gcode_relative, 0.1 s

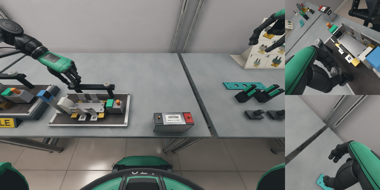R 497 -439 273, -1 -1 -100, 98 18 -1, 42, tips 15 18 124, 24 76 126, 6 75 125, -10 40 66, -22 39 59. L 453 328 120, 1 -2 -100, 21 98 -2, 19, tips 22 -30 124, 22 -66 125, 5 -62 124, -10 -40 58, -21 -40 53. Base. Head 0 45. Camera 137 0 435, 61 0 -79, 0 -100 0

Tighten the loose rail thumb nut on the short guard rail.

T2 G91 G1 X0.6 Y0.2 Z0.3 A0.4 B0.1 C-0.1 S4.1
T2 M100 (thumb) 1.6 17.9 8.0
T2 M100 (index) 0.9 -12.0 4.0
T2 M100 (middle) 0.7 -7.1 3.0
T2 M100 (ring) 1.4 0.2 0.7
